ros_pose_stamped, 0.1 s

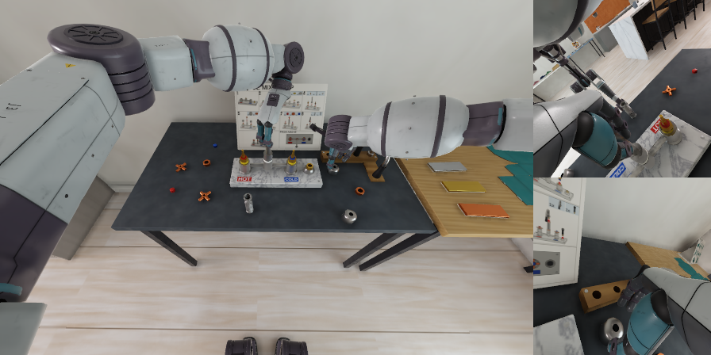R 741 -293 850, 1 -1 -100, 63 -77 2, 60, tips 21 18 153, 34 98 154, 9 99 155. L 724 3 981, 0 -2 -100, 95 -30 0, 6, tips 28 -46 153, 34 -73 154, 8 -73 153. Base. Head 1 52. Camera 205 1 1408, 62 1 -78, 2 -100 0
right_pose: {position: {x: 0.7409, y: -0.2925, z: 0.8504}, orientation: {x: 0.942, y: 0.337, z: 0.003, w: 0.008}}
right_gripper: {position: 0.0600}
right_thumb: {thumb_x: 0.0212, thumb_y: 0.0179, thumb_z: 0.1531}
right_index: {index_x: 0.0338, index_y: 0.0980, index_z: 0.1545}
right_middle: {middle_x: 0.0093, middle_y: 0.0985, middle_z: 0.1547}
left_pose: {position: {x: 0.7237, y: 0.0030, z: 0.9813}, orientation: {x: 0.807, y: 0.590, z: -0.005, w: 0.006}}
left_gripper: {position: 0.0064}
left_thumb: {thumb_x: 0.0278, thumb_y: -0.0462, thumb_z: 0.1528}
left_index: {index_x: 0.0340, index_y: -0.0726, index_z: 0.1538}
left_middle: {middle_x: 0.0079, middle_y: -0.0733, middle_z: 0.1528}
base: {forward: 0.0000, left: 0.0000, turn_left: 0.000}
head: {pan: 0.017, tilt: 0.901}

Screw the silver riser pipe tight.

right_pose: {position: {x: 0.7398, y: -0.2921, z: 0.8513}, orientation: {x: 0.942, y: 0.337, z: 0.003, w: 0.008}}
right_gripper: {position: 0.0598}
right_thumb: {thumb_x: 0.0214, thumb_y: 0.0176, thumb_z: 0.1531}
right_index: {index_x: 0.0338, index_y: 0.0975, index_z: 0.1545}
right_middle: {middle_x: 0.0092, middle_y: 0.0982, middle_z: 0.1546}
left_pose: {position: {x: 0.7201, y: -0.0012, z: 0.9829}, orientation: {x: 0.809, y: 0.587, z: -0.002, w: 0.003}}
left_gripper: {position: 0.0073}
left_thumb: {thumb_x: 0.0259, thumb_y: -0.0458, thumb_z: 0.1526}
left_index: {index_x: 0.0326, index_y: -0.0720, index_z: 0.1535}
left_middle: {middle_x: 0.0079, middle_y: -0.0742, middle_z: 0.1526}
base: {forward: -0.0001, left: 0.0001, turn_left: 0.000}
